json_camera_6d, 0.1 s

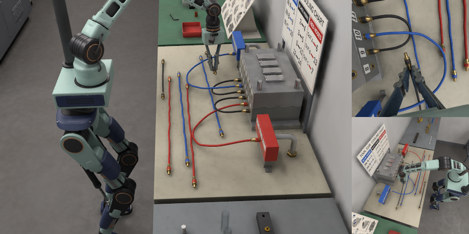R 179 -244 1938, 6 83 55, -99 12 -7, 9. Base. Camera 1095, -3 -79 -61
{"arm": {"position": [0.179, -0.244, 1.938], "rotation": [0.125, 0.542, -0.831, -0.990, 0.120, -0.071], "gripper": 0.009}, "base": [0.000, 0.000, 0.000]}

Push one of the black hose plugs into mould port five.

{"arm": {"position": [0.176, -0.218, 1.885], "rotation": [0.206, 0.530, -0.823, -0.977, 0.161, -0.141], "gripper": 0.000}, "base": [0.000, 0.000, 0.000]}
